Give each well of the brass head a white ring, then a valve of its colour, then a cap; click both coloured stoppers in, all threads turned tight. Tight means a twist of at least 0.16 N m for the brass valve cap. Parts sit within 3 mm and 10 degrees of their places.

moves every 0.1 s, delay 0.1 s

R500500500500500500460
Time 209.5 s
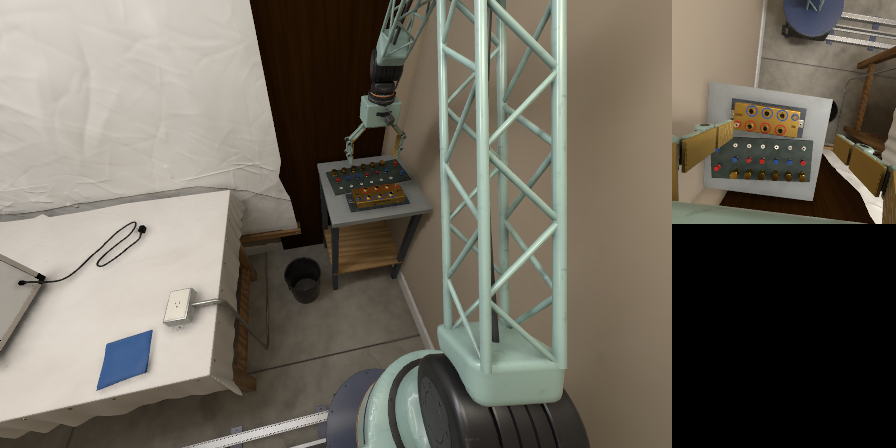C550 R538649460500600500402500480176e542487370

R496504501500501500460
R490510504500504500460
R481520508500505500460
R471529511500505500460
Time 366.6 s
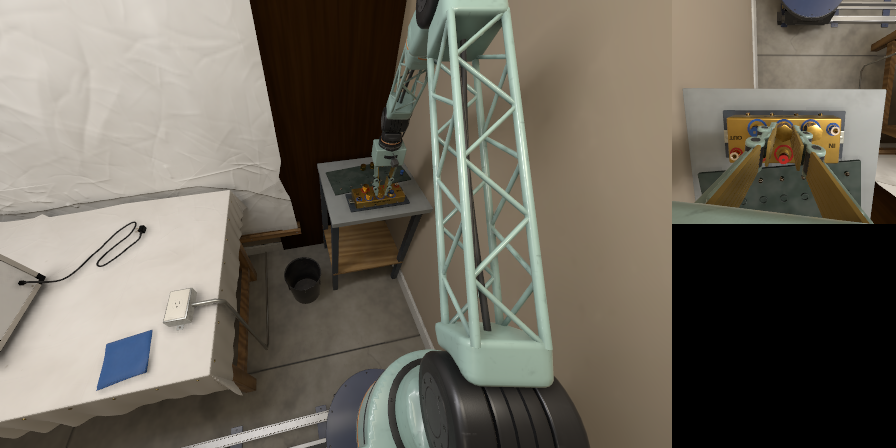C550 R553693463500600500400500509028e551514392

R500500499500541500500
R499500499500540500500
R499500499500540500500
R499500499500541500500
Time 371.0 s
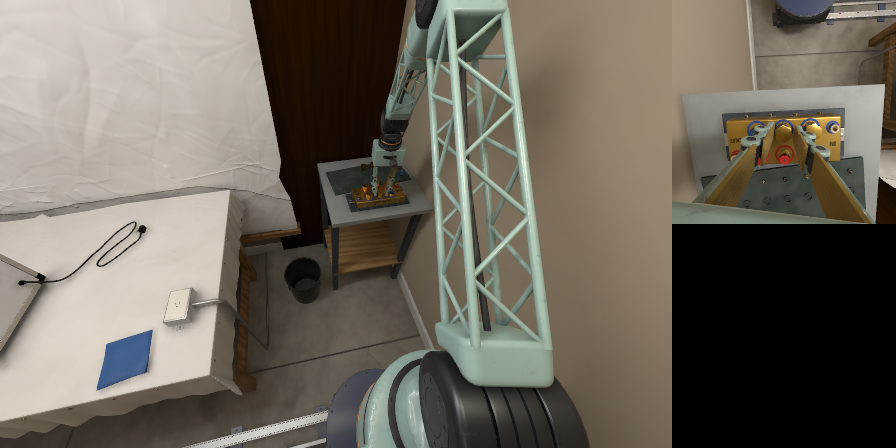C550 R553693463500600500401500484038e551514392

R500500500500460500500
R500500500500460500500
R500500500500460500500
R500500500500460500500
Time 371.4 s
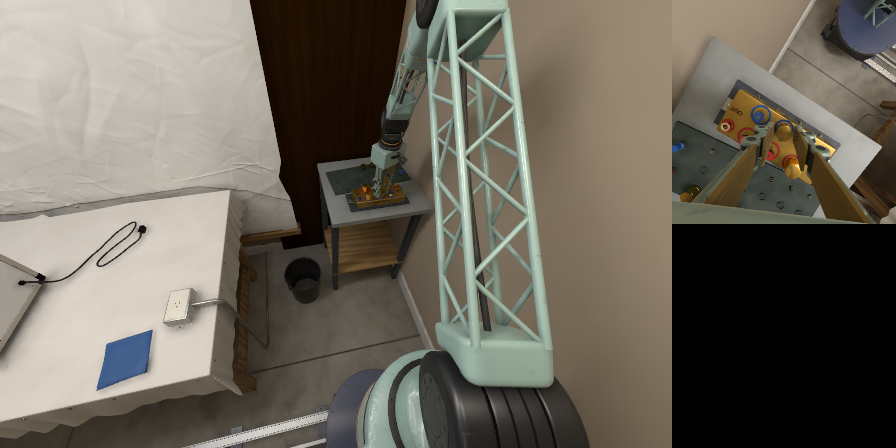C550 R553693463500600500429500430038e551514392

R500500500500460500500
R500500500500460500500
R500500500500460500500
R500500500500460500500
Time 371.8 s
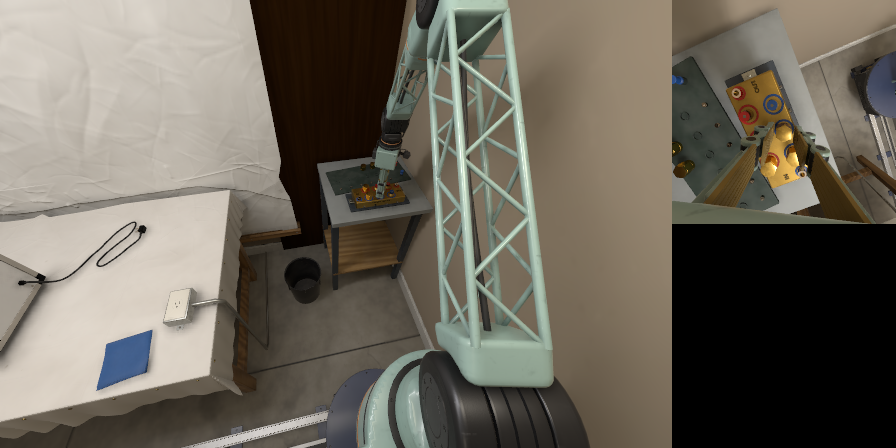C550 R553693463500600500482500402038e551514392

R500500500500460500500
R500500500500460500500
R500500500500460500500
R500500500500464500484
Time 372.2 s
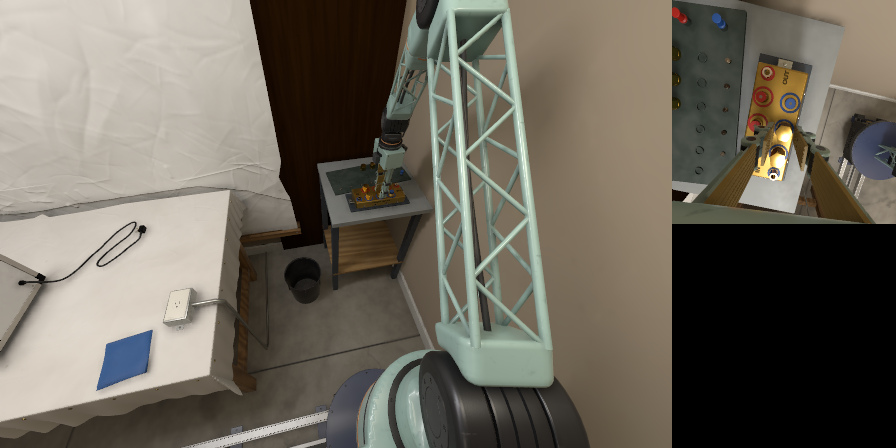C550 R553693463500600500542500409038e551514392

R500500500500478500500
R500500500500497500500
R500500500500519500500
R500500500500534500500
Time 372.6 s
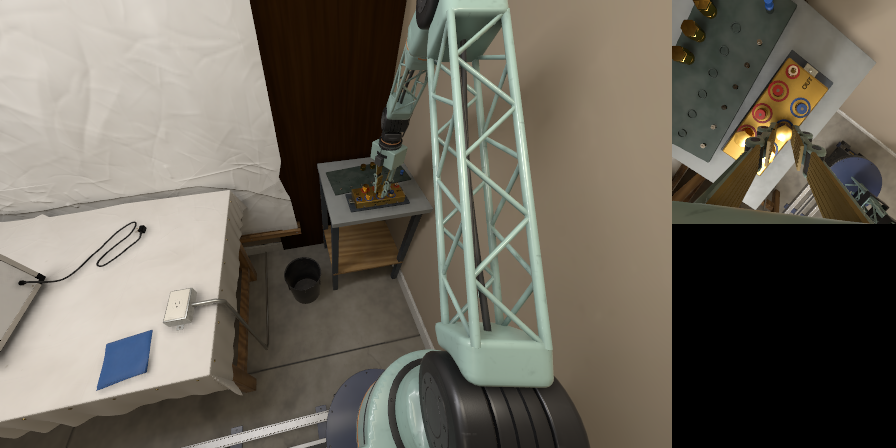C550 R553693463500600500560500420028e551514392

R500500500500540500500
R500500500500541500500
R500500500500541500490
R500500500500541500500
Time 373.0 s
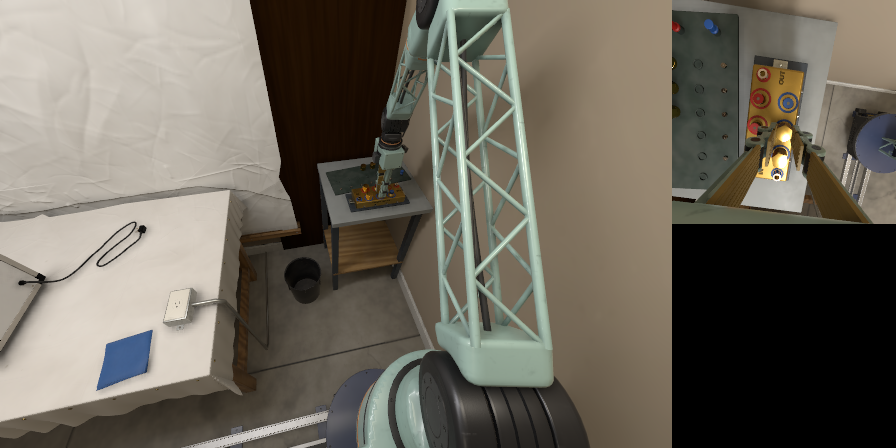C550 R553693463500600500505500400028e551514392

R500500500500541500500
R500500500500541500500
R500500500500541500500
R500500500500541500500
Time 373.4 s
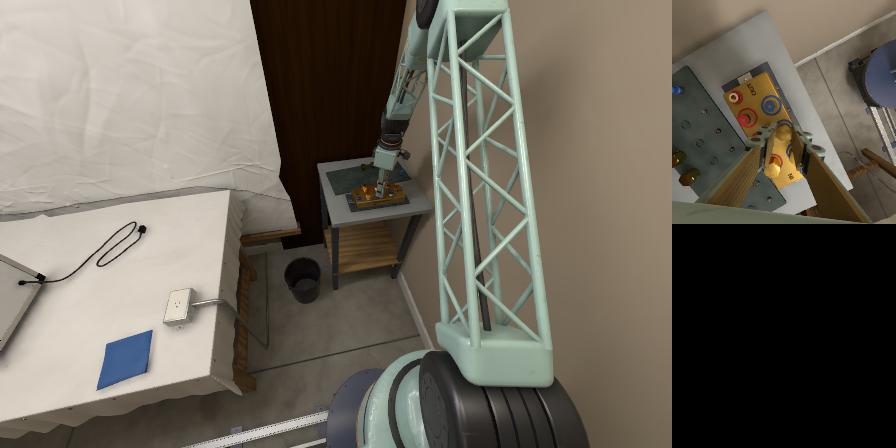C550 R553693463500600500446500416028e551514392

R500500500500540500500
R500500500500540500500
R500500499500541500500
R500500499500541500500
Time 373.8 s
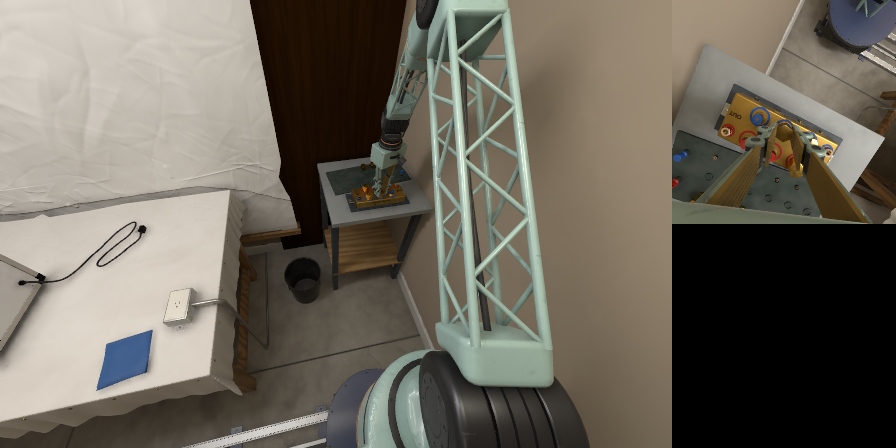C550 R553693463500600500407500463028e551514392

R500500499500541500500
R500500499500541500500
R500500499500541500500
R500500499500541500500
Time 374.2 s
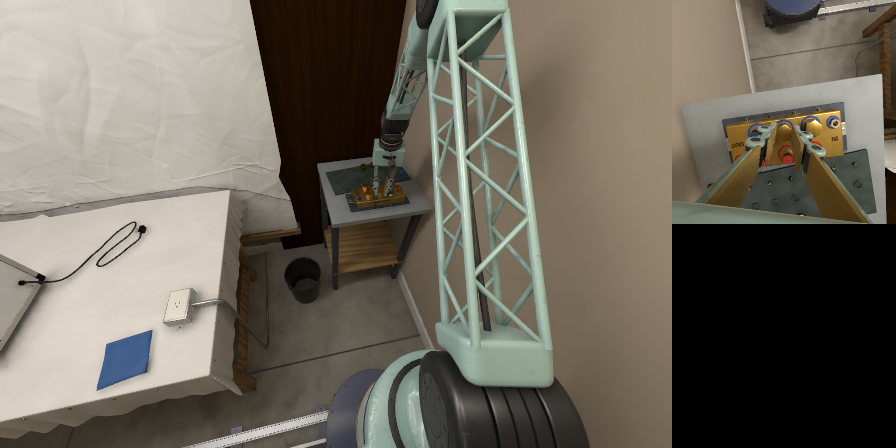C550 R553693463500600500403500524028e551514392

R499500499500541500500
R499500499500540500500
R499500500500540500500
R500500500500541500500
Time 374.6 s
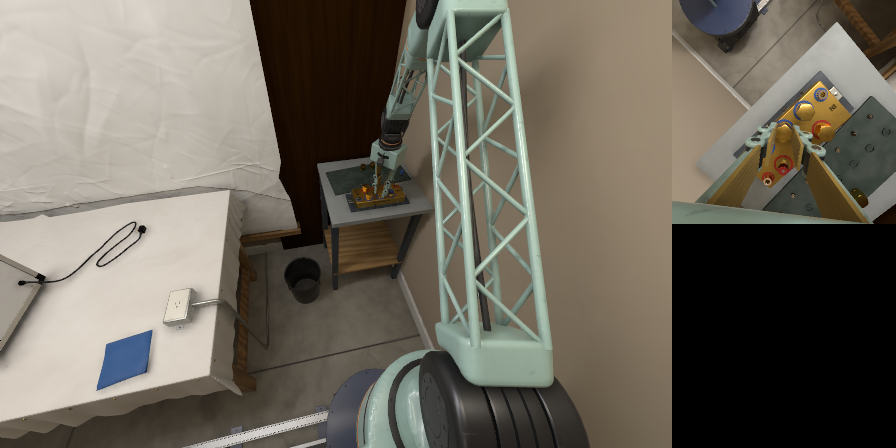C550 R553693463500600500435500576028e551514392

R499500500500541500500
R499500500500541500500
R499500500500540500500
R499500500500541500500
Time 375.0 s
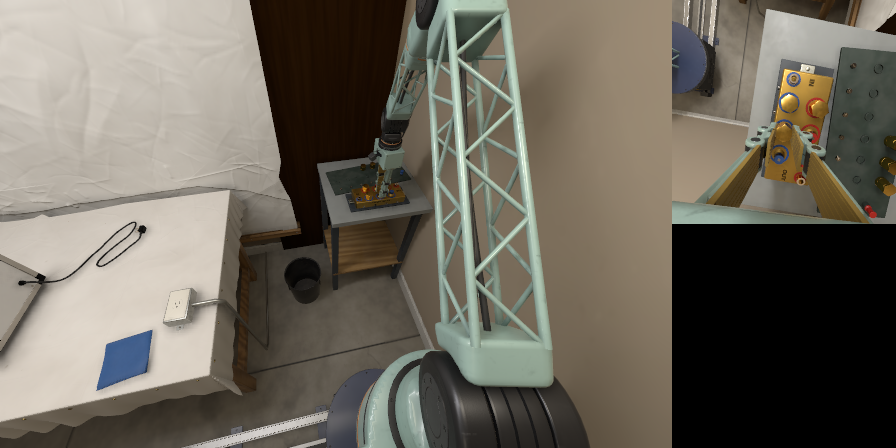C550 R553693463500600500491500600028e551514392

R499500500500541500500
R499500500500540500500
R499500500500541500500
R499500500500541500500
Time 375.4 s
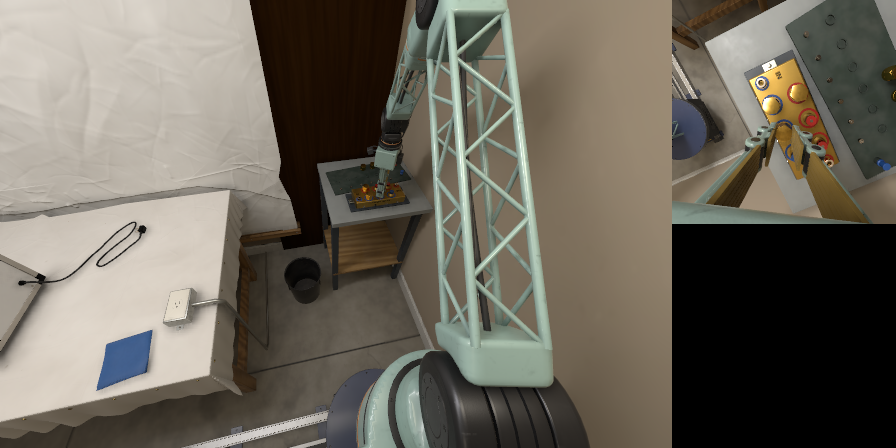C550 R553693463500600500550500586028e551514392

R499500500500541500500
R499500500500540500500
R499500500500540500500
R499500500500533500500
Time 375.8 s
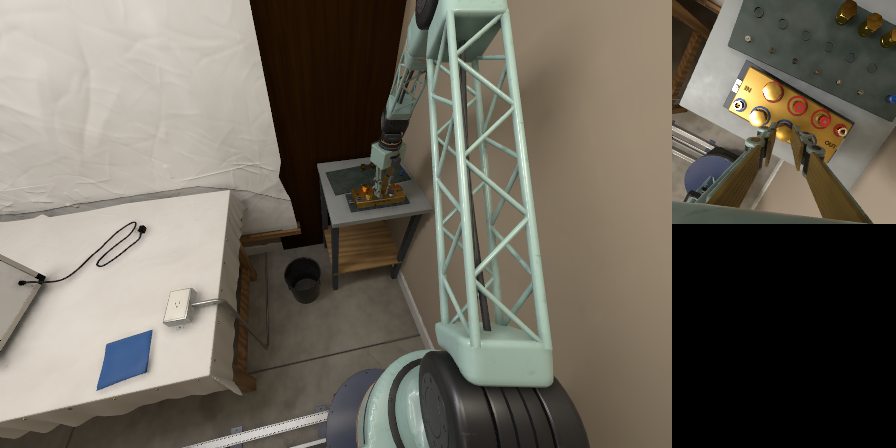C550 R553693463500600500591500541028e551514392

R499500500500517500500
hold
hold
R500500500500498500510
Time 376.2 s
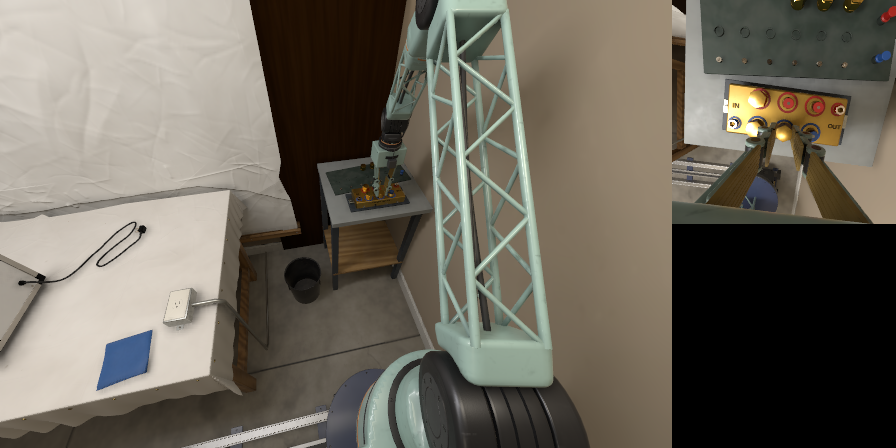C550 R553693463500600500598500519028e551514392

R500500500500494500500
R499500500500480500500
R499500500500466500500
R500500500500460500500
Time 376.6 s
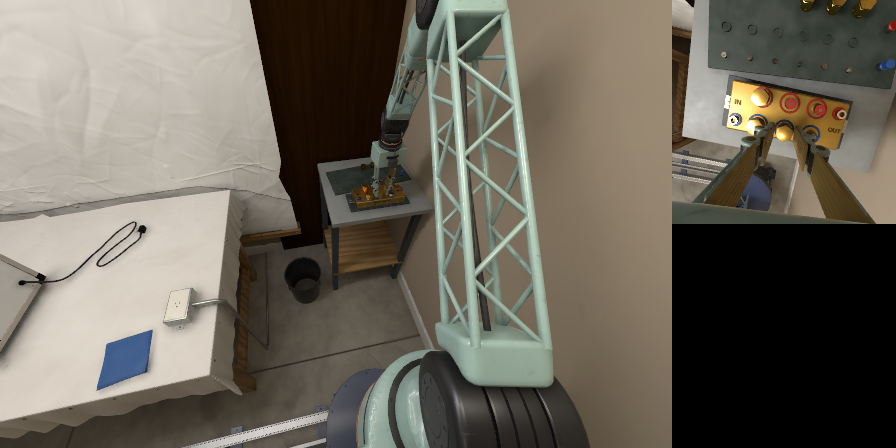C550 R553693463500600500592500539038e551514392

R501500500500460500500
R500500500500460500500
R500500500500460500500
R500500500500460500500
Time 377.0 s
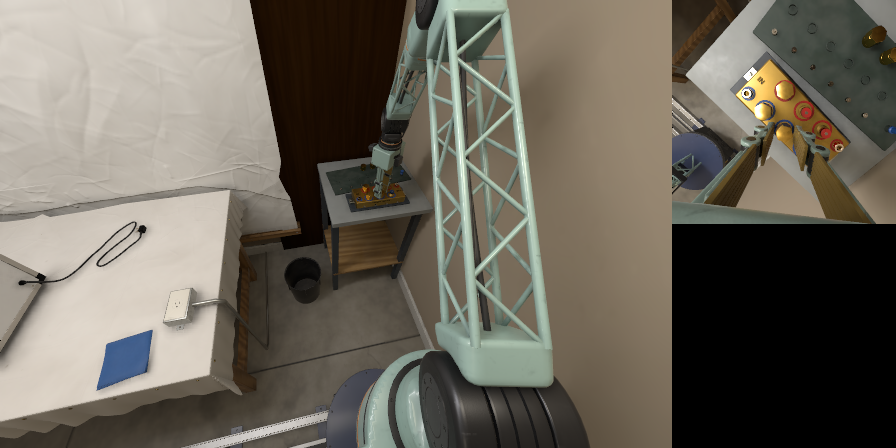C550 R553693463500600500553500585038e551514392

R500500500500460500500
R500500500500460500500
R500500501500460500500
R500500501500460500500
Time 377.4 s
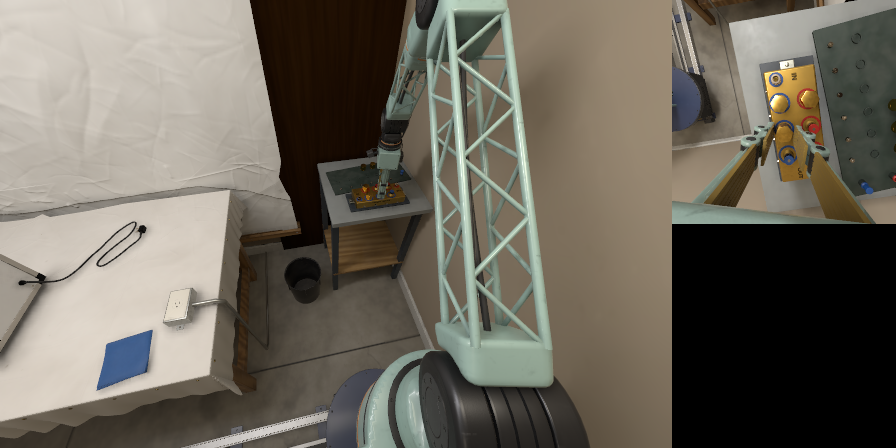C550 R553693463500600500495500600038e551514392

R500500500500460500500
R500500499500459500500
R500500500500459500500
R500500500500460500500
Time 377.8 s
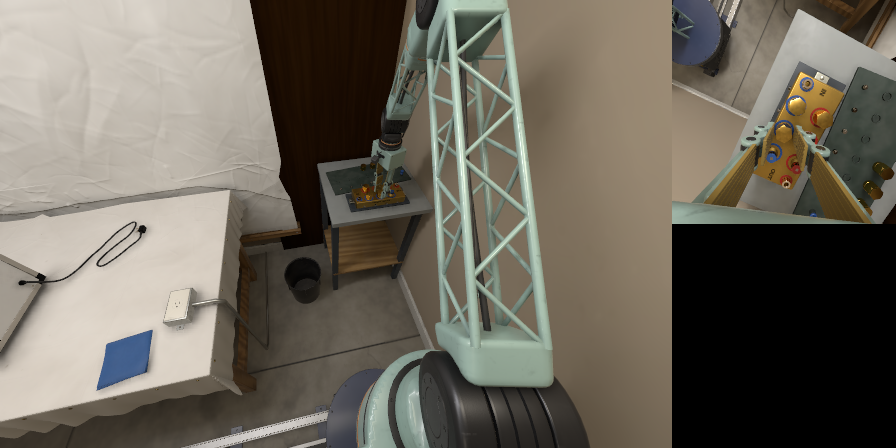C550 R553693463500600500438500578038e551514392

R500500500500460500500
R500500500500460500500
R500500500500460500500
R500500500500460500500
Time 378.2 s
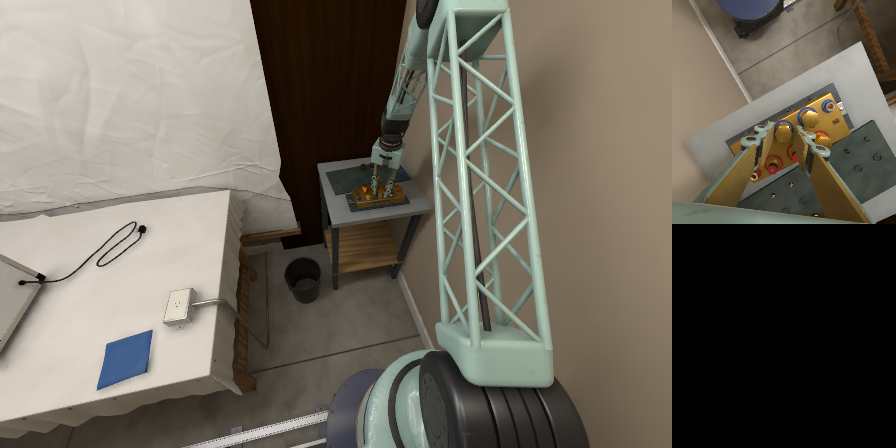C550 R553694463500600500404500529038e551514392

R500500500500460500500
R500500500500460499500
R500500500500460499500
R500500500500460500500
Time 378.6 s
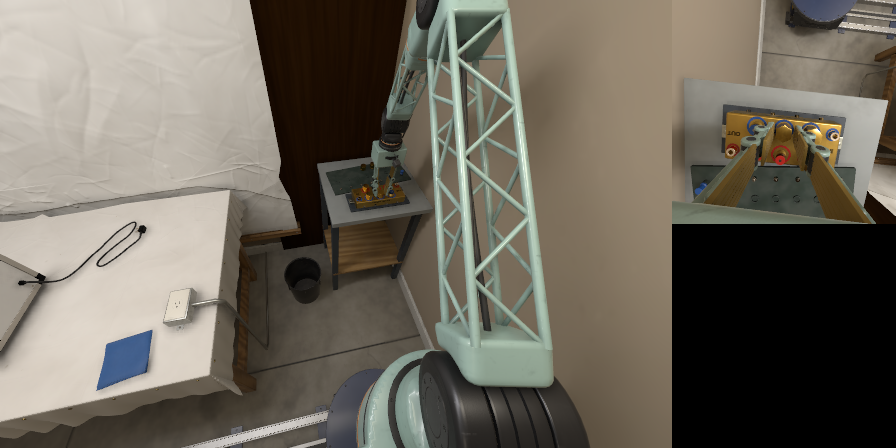C550 R553694463500600500405500469038e551514392

R500500500500460500500
R500500500500460500500
R500500500500460500500
R500500500500460500500
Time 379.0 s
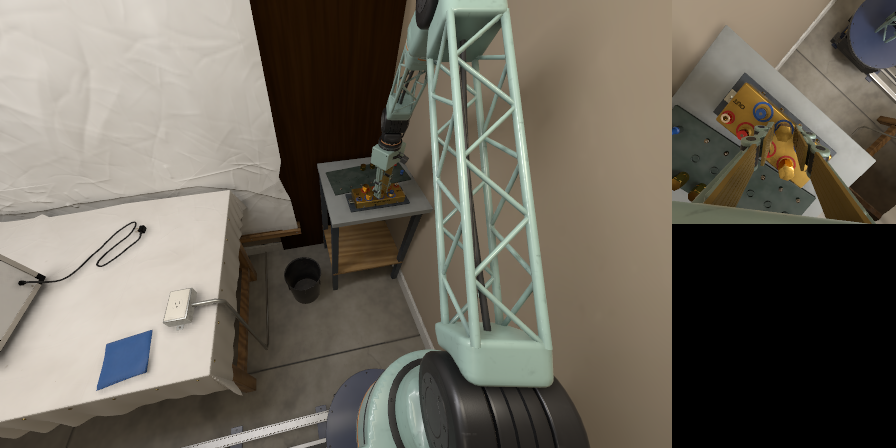C550 R553693463500600500440500420038e551514392

R500500500500460500500
R500500500500460500500
R500500500500459500500
R500500500500459500500
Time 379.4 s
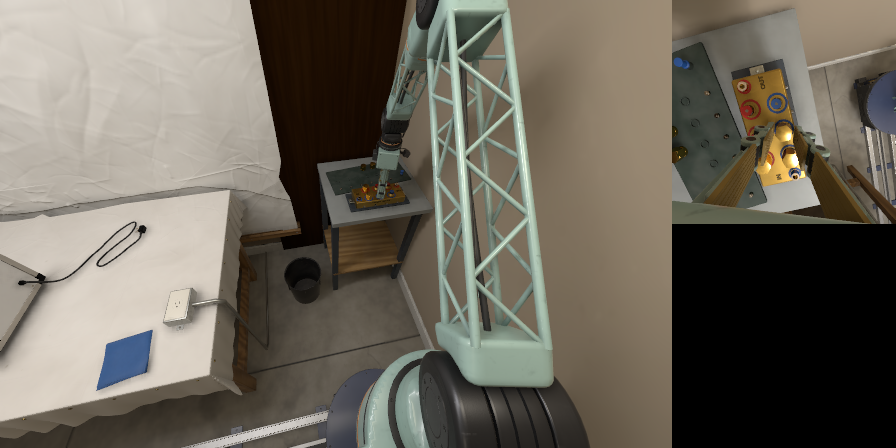C550 R553694463500600500497500400038e551514392

R500500500500460500500
R500500500500460500500
R500500500500465500484
R500500500500478500500
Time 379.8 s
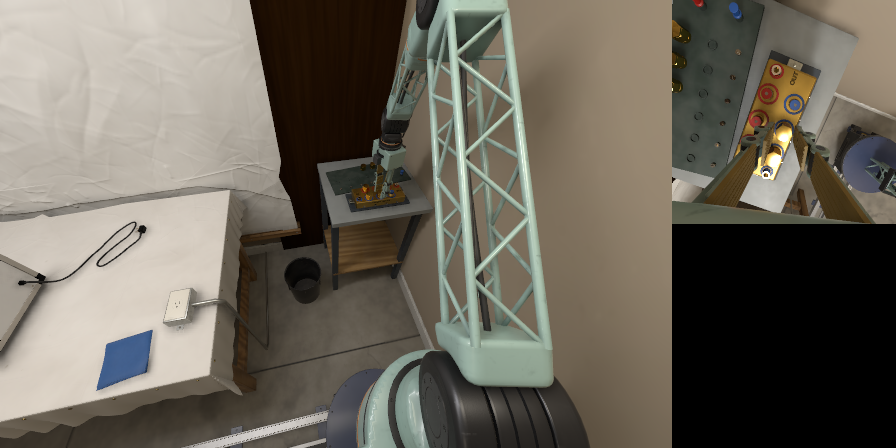C550 R553694463500600500555500416038e551514392

R500500500500496500500
R500500500500518500500
R500500500500534500500
R500500500500540500500
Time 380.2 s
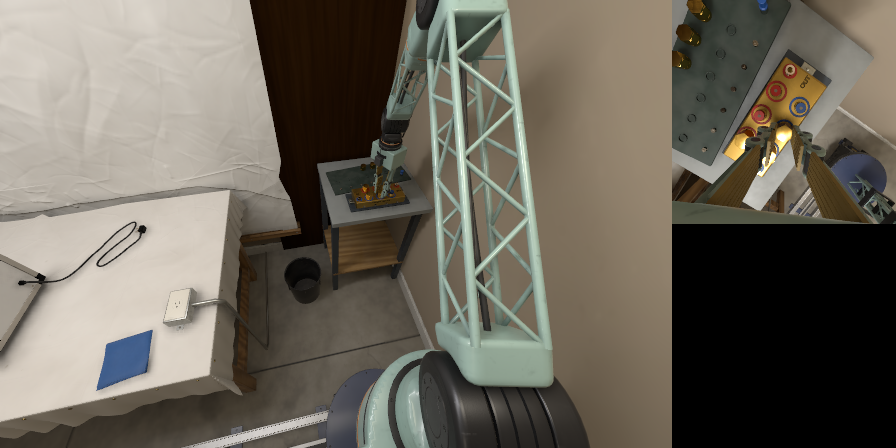C550 R553694463500600500550500413028e551514392

R500500500500541500500
R500500500500540500490
R500500500500540500500
R500500500500540500500
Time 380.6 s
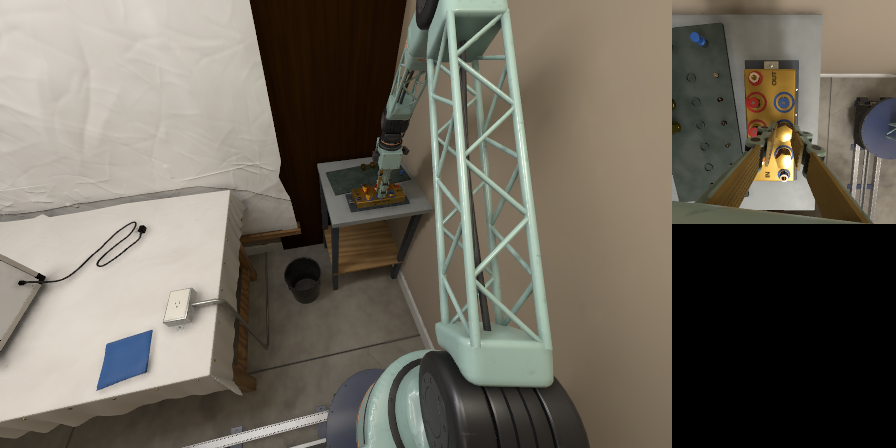C550 R553694463500600500491500400028e551514392

R500500500500540500500
R500500500500540500500
R500500500500540500500
R500500500500540500500
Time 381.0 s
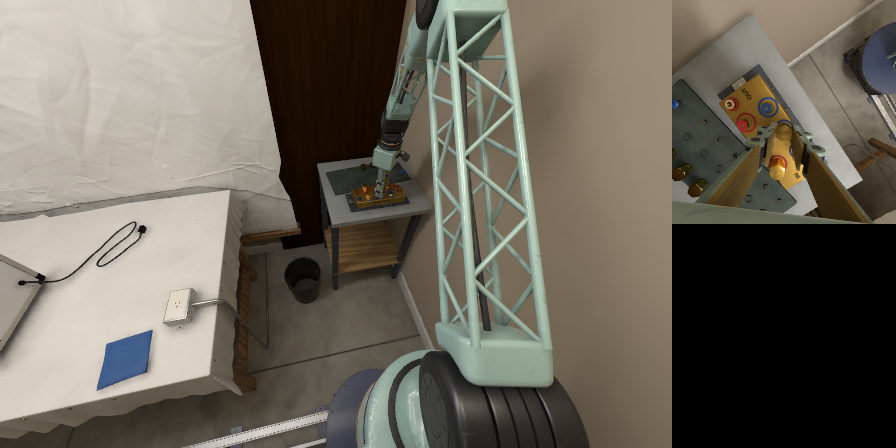C550 R553694463500600500435500424028e551514392

R500500499500540500500
R500500499500540500500
R500500499500539500500
R500500499500539500500
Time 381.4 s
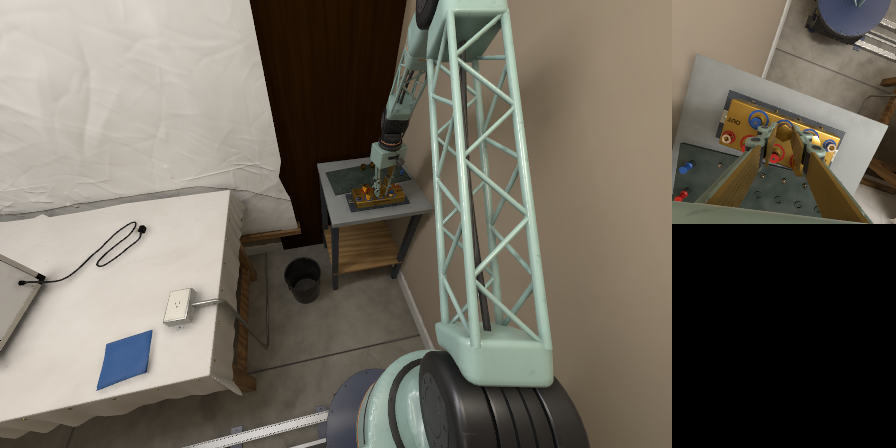C550 R553694463500600500403500474028e551514392

R500500499500540500500
R500500499500540500500
R500500499500540500500
R499500499500540500500
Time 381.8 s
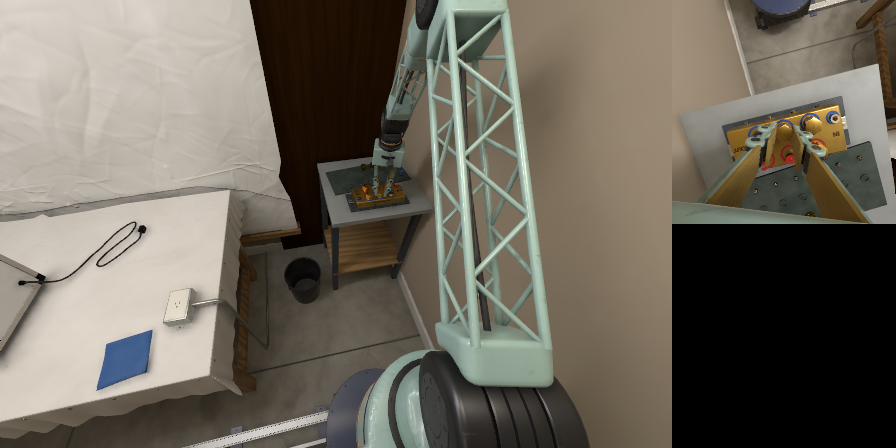C550 R553694463500600500406500533028e551515392

R499500499500540500500
R499500499500540500500
R500500499500540500500
R499500499500539500500
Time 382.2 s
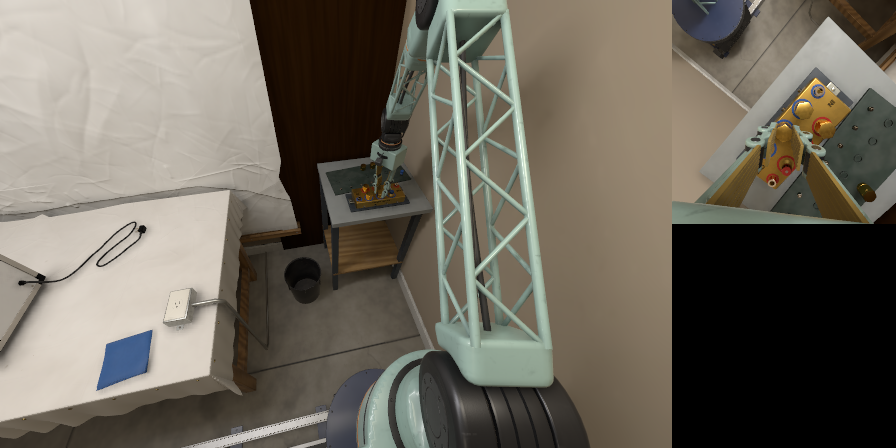C550 R553694463500600500442500581028e551515392

R499500500500540500500
R499500500500540500500
R499500500500540500500
R499500500500539500500
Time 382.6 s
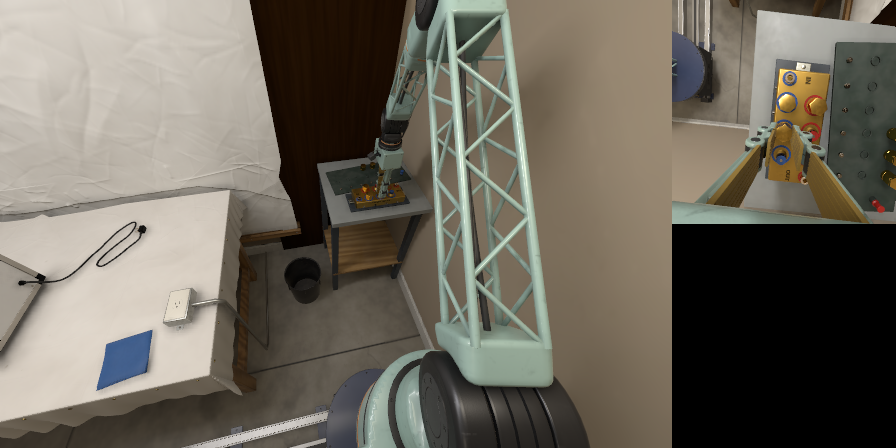C550 R553694463500600500498500600028e551515392

R499500500500533500500
R499500500500524500500
R499500500500518500500
R499500500500517500500
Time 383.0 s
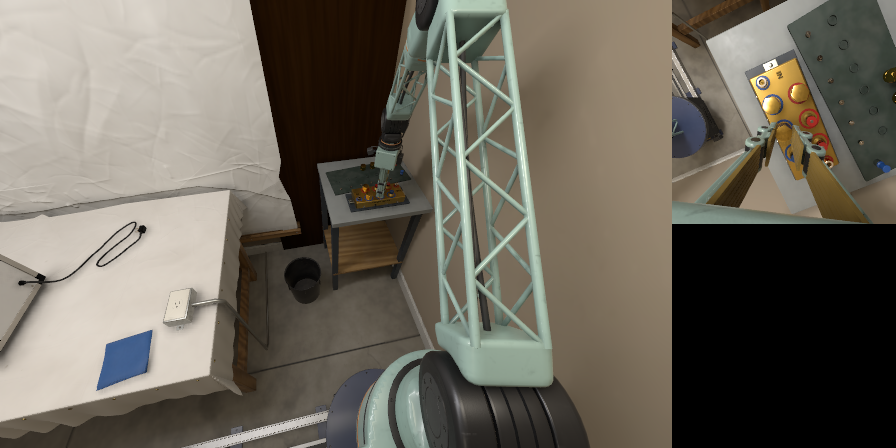C550 R553694463500600500541500591028e551515392

R499500500501517500500
R499500500501517500500
R499500500500512500500
hold
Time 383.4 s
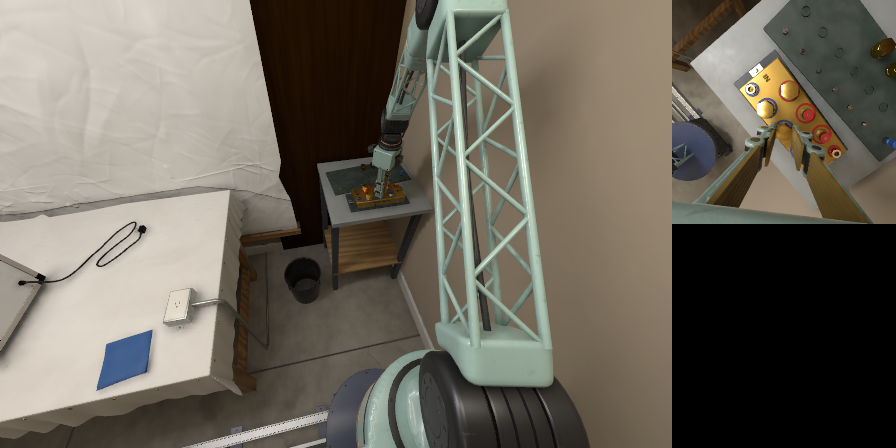C550 R553694463501600500560499580029e551515392

hold
R500500499501503501510
R500500500500503500508
hold
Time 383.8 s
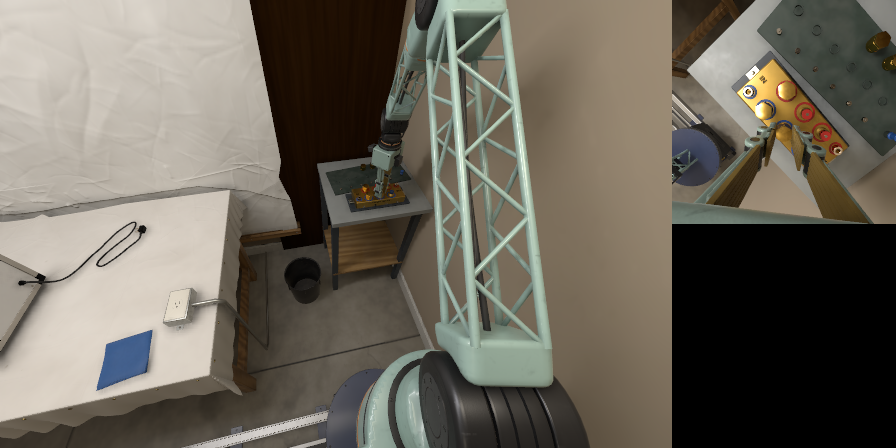C550 R553694463500600501562499579032e551514392

hold
hold
hold
R500497500500492500500
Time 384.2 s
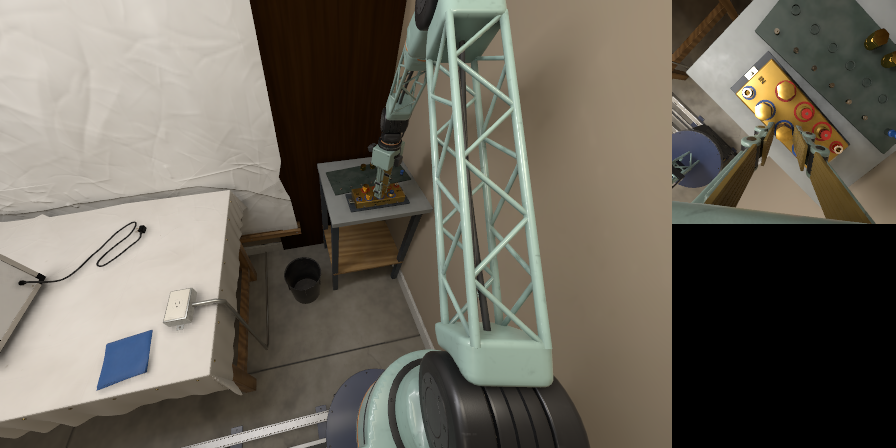C550 R553694463500600500563500577038e551515392

R500493499500485500500
R500489500500482500500
R500487501500481500500
R499488504500481500500
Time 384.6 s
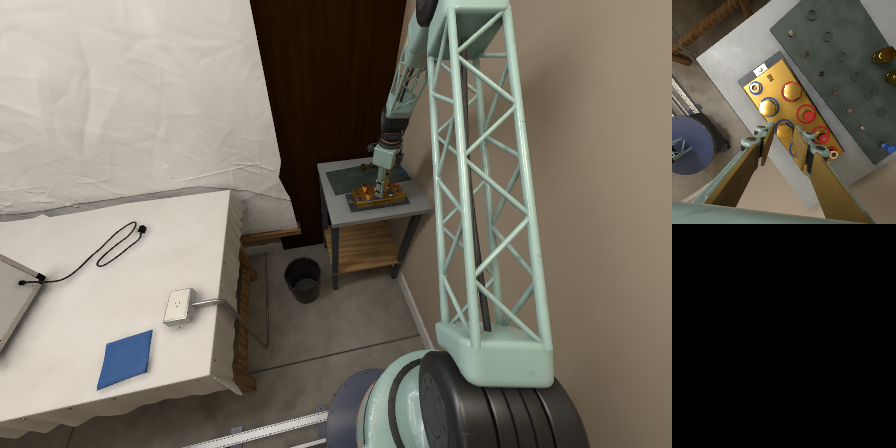C550 R553690463500600500545499589037e551512390

R498492508499482500500
R496497516499482499500
R495499523500482499500
R494500528500482500500
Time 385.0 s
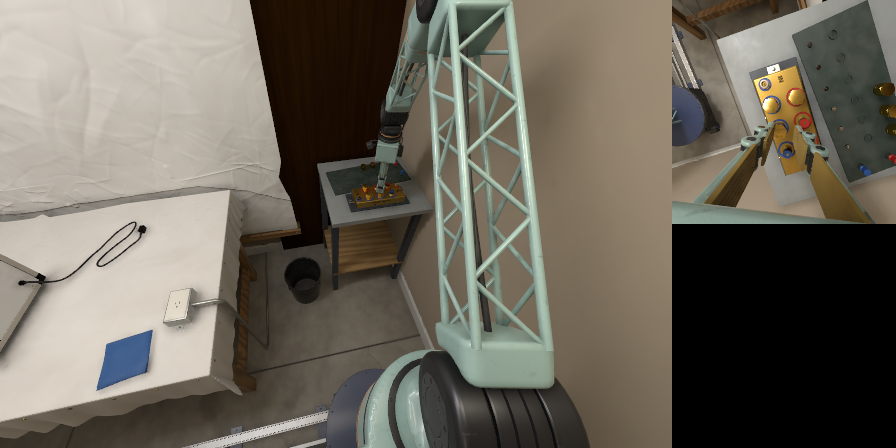C550 R551687468501600500518500598037e549514392

R494501531500482500500
R493503531501482500500
R493503531501482500500
R493502531502482499500
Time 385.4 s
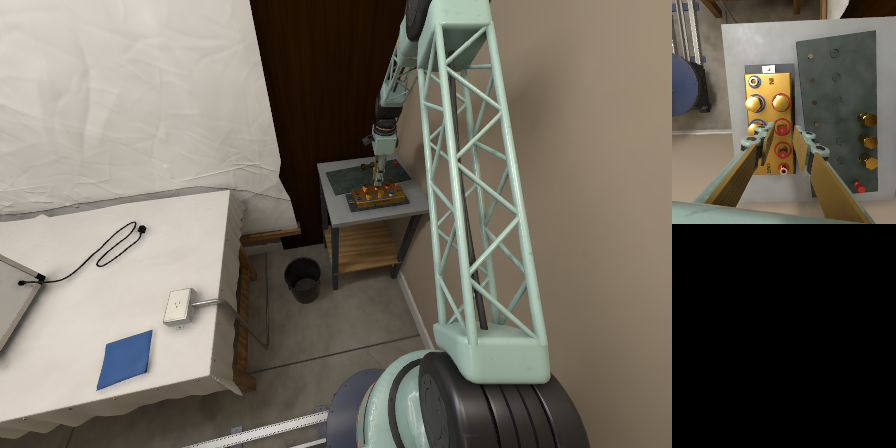C550 R549688481501600499491501600037e547523397

R493503531502482499500
R492502530502482500500
R493503531502482500500
R493504531502482500500
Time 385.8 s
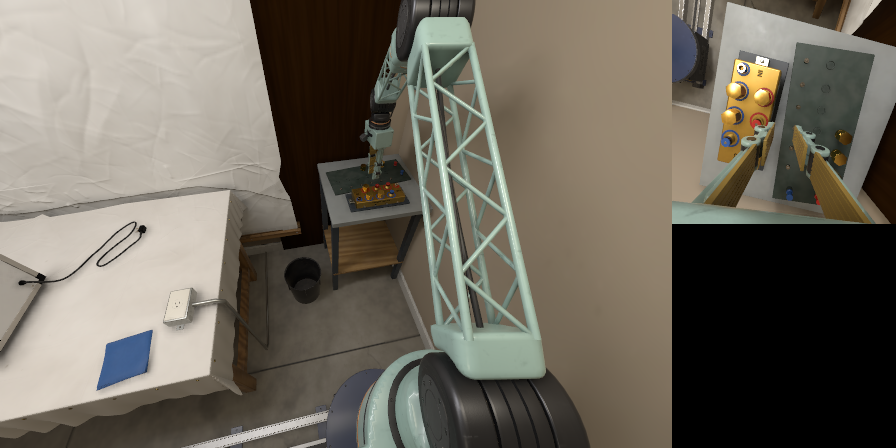C550 R546688494502600500464501593037e545533402

R493503532502482500500
R493503531502482500500
R493503531502482500500
R493503531502482500500
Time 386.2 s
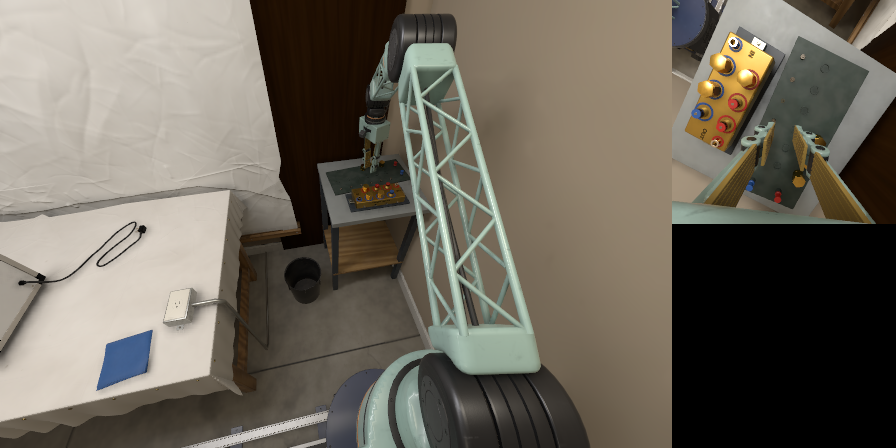C550 R543690508502600500439501579037e543546407

R494504531502482500500
R494505529502482500500
R494505528502482500500
R494508524502482500500
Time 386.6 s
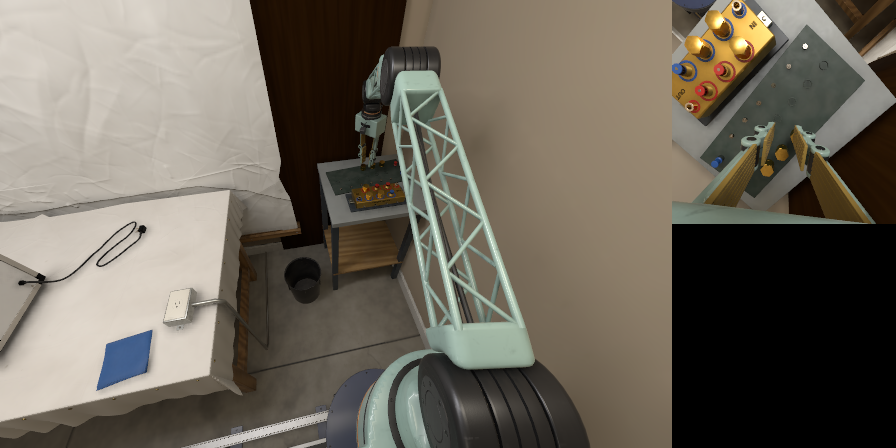C550 R540691521502600501420501560037e542562412

R496511519502482500500
R498511512502482500500
R499511506502483500500
R499509502502486500500
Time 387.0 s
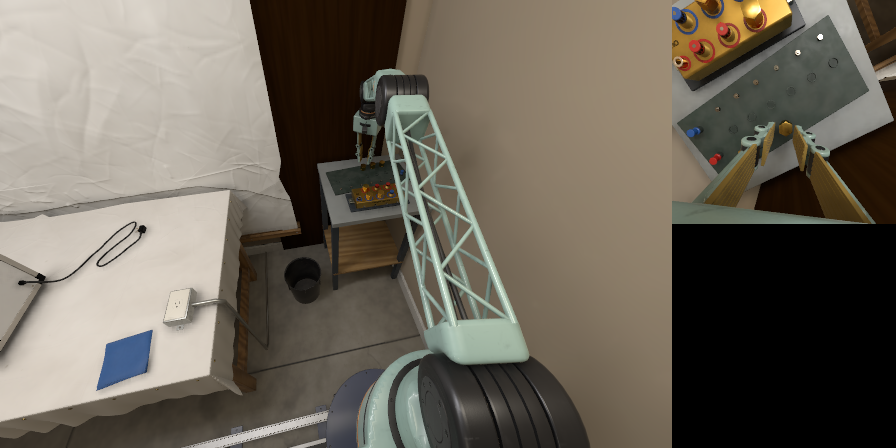C550 R539695527502600502407501536037e541573414

R500506500501490500500
R500503500501495500500
hold
hold
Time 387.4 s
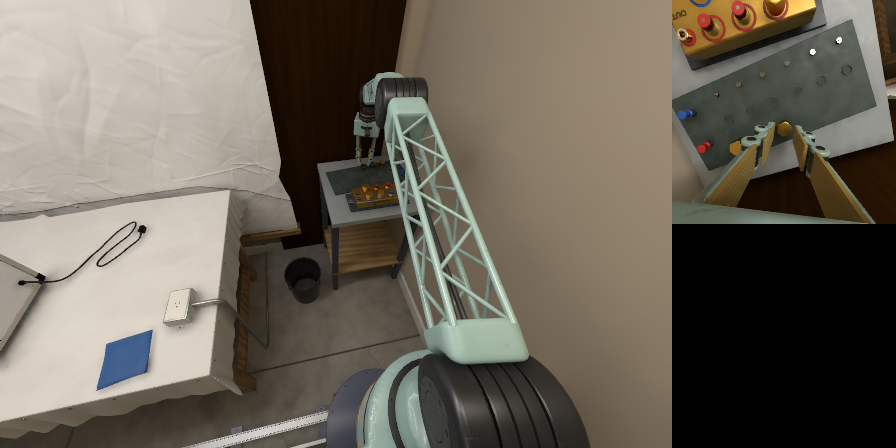C550 R538697527501600503403500523037e542572414

hold
R500505500
R500509500500499500500
R500513501
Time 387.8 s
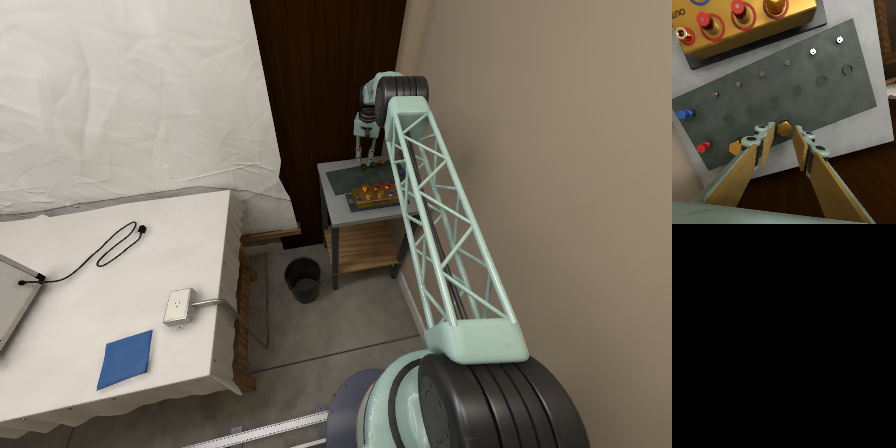C550 R538698528501600504403500524038e542573414

R500512501
R500509500
R500505500500500500484
R500502500
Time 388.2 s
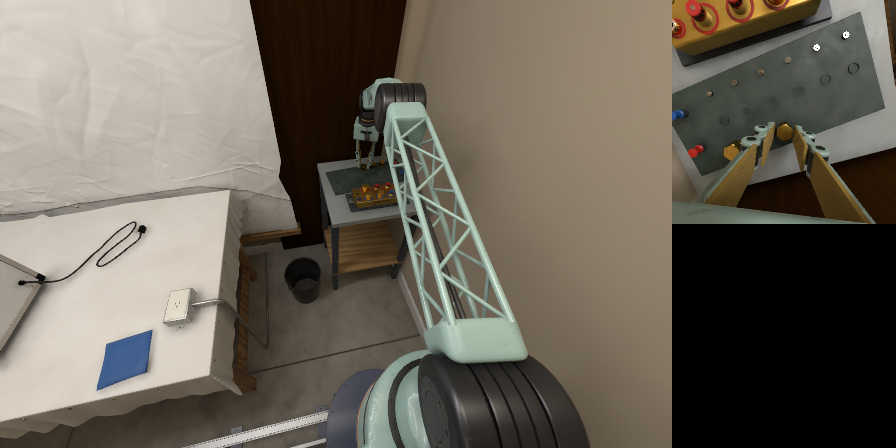C550 R538703528501600503403500523037e542577414

hold
hold
hold
hold
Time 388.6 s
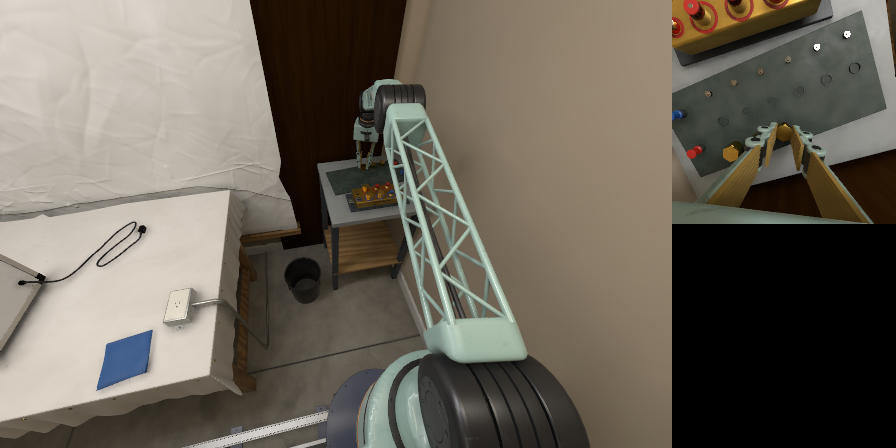C550 R538703528501600503403500523028e542577414

hold
R500495500500493500490
R500489500500486500500
R500479500500483501500
R500474498500483501500
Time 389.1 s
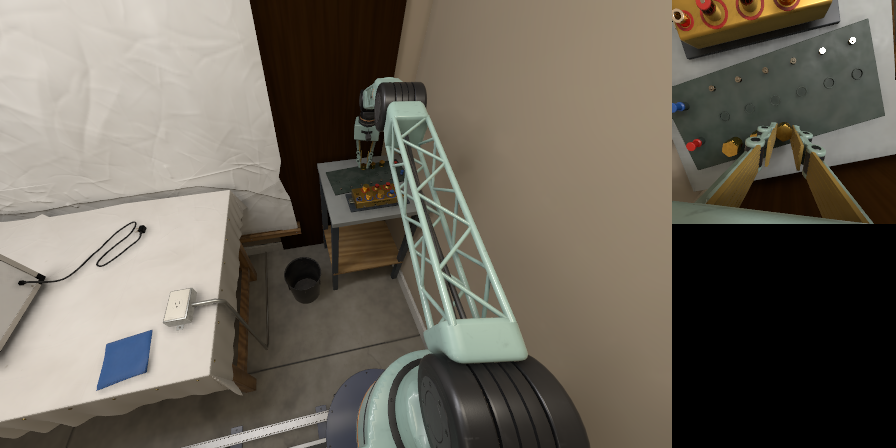C550 R538700528501600504400500509028e542573414

R502475489500483500500
R505480479499483500500
R508484469499483500500
R509488462499483500500
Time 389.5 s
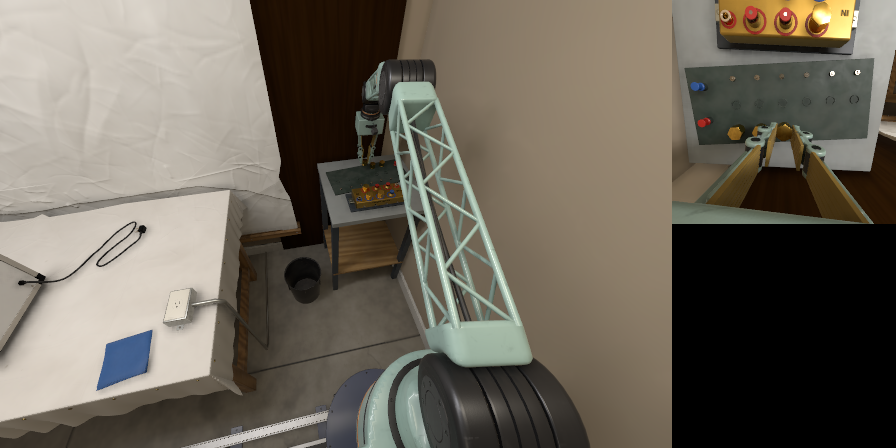C550 R540691522499600505401500483028e544554409

R510491458498483500500
R510491459498483500500
R510492459497483500500
R509493459497483499500
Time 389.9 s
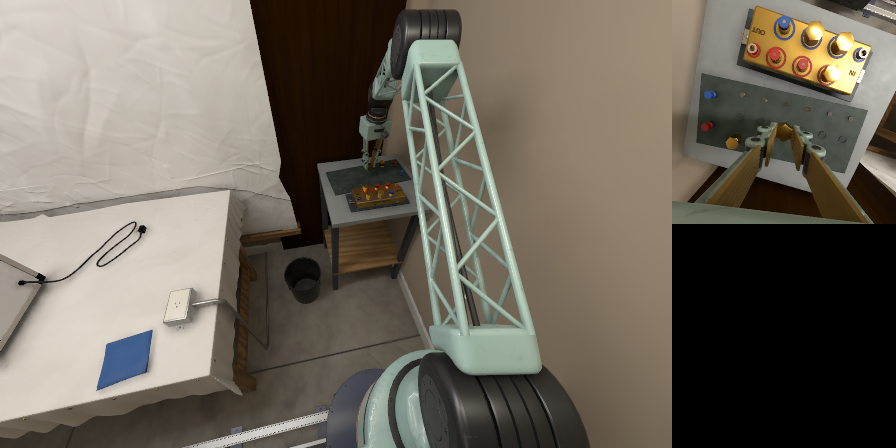C550 R544687504498600506409501458028e547533401

R509494460497483499500
R509494461497483500500
R509494464498483500500
R508496468498483500500
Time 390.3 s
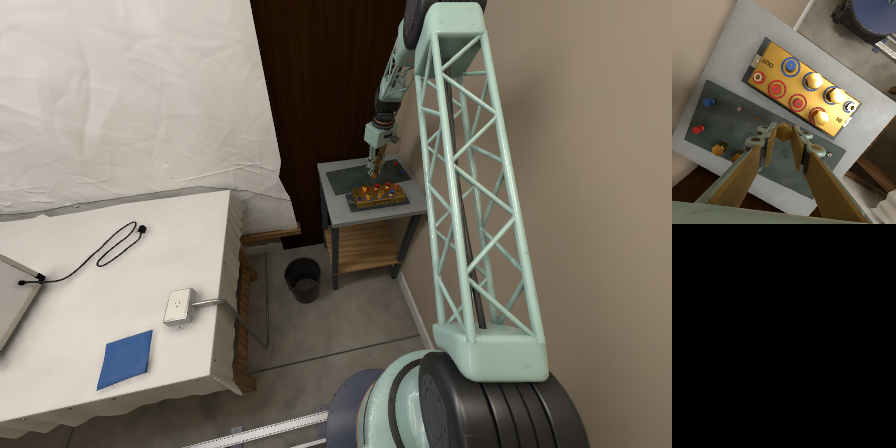C550 R548684486498600505423501436028e549519395

R506500475497483500500
R504504483497484500500
R502507492498487500500
R500507498499490499500
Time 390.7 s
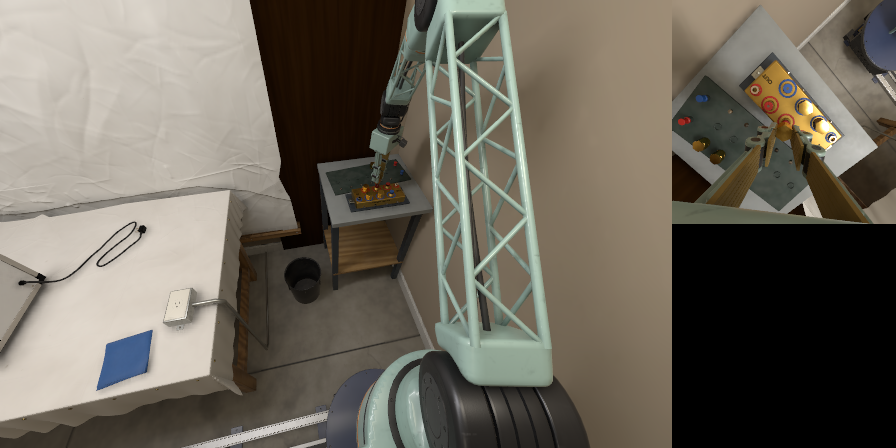C550 R550685477497600503441500419028e551516393

R499504500
R499502500
hold
hold
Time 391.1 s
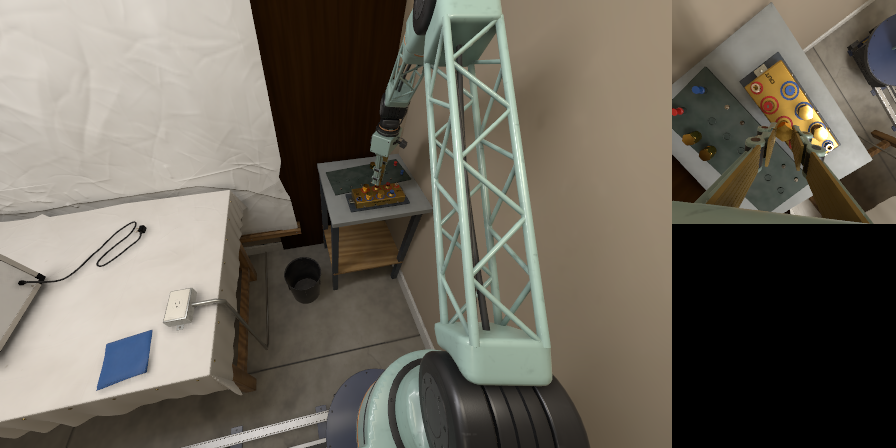C550 R550686476497600502447500415028e550517393

R501504500
R501508500500499500500
R501509501
R500505501
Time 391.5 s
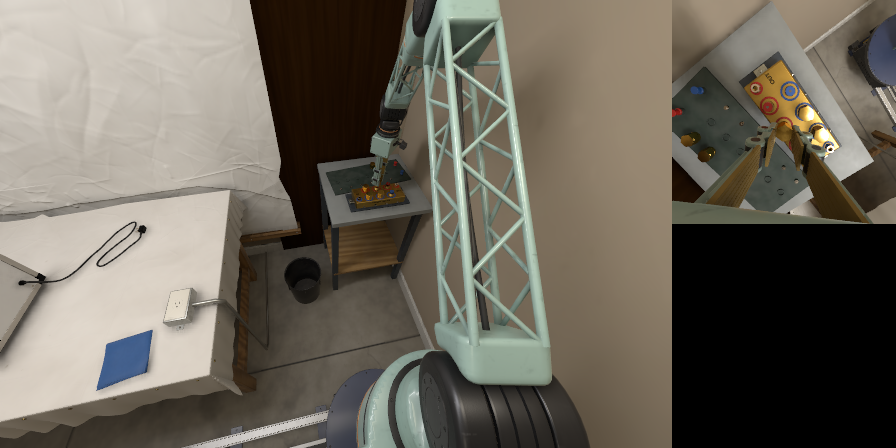C550 R550689476497600502447500415028e551519394

R500503500
R500504500
R500505500
R500505500
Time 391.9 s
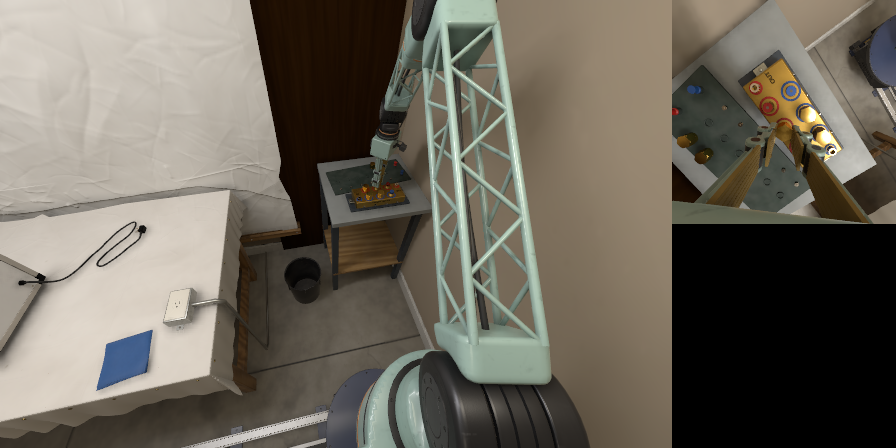C550 R550691477497600502447500415028e551520395

R500505500
R500504500
hold
hold
